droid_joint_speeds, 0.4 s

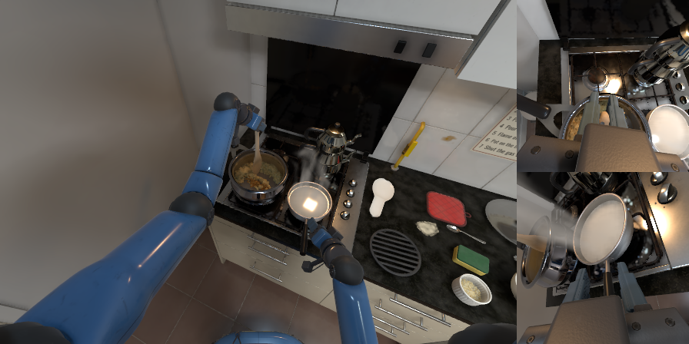R joints -1 -25 125 6 -45 37, 463 -197 200, 82 8 -57, -32 -76 -56, 42. L joints -12 50 62 19 -74 -27, 791 -6 365, 52 -43 -74, -64 -77 0, 14. Torso joints 839. Base. Head 0 50. Camera 108 0 911, 64 0 -77, 0 -100 0

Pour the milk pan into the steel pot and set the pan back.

[0.00, 0.00, 0.00, 0.00, 0.00, 0.00, 0.55, 0.17, -0.21, 0.41, 0.09, -0.24, -0.07, 1.00, 0.000, 0.000, 0.000, 0.000, 0.00, 0.00]
